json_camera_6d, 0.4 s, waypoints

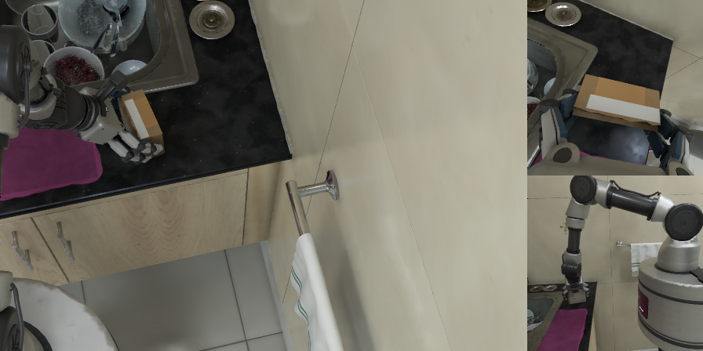R -233 -91 1645, 48 10 87, 42 85 -33, 105. Camera 1543, 5 -38 -92
{"arm": {"position": [-0.233, -0.091, 1.645], "rotation": [0.771, -0.522, -0.366, 0.418, 0.847, -0.328], "gripper": 0.105}}

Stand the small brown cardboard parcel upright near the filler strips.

{"arm": {"position": [-0.234, -0.092, 1.642], "rotation": [0.769, -0.523, -0.368, 0.418, 0.846, -0.330], "gripper": 0.120}}
